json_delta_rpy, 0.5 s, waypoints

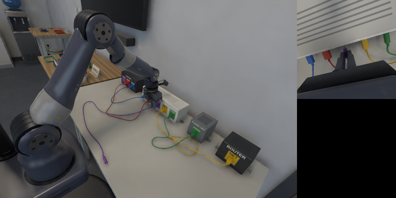R 608 28 48, 24 0 -97, -1 -100 0, 11. Base. Camera 95 -448 550, 58 60 -55, 76 -65 10

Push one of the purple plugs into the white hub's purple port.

{"arm": {"position": {"x": 19.2, "y": -0.2, "z": 1.3}, "rotation": {"roll": 0.1, "pitch": -1.7, "yaw": 0.0}, "grip": 0.00}, "base": {"forward": -0.1, "left": 0.0, "turn_left": 0.0}}
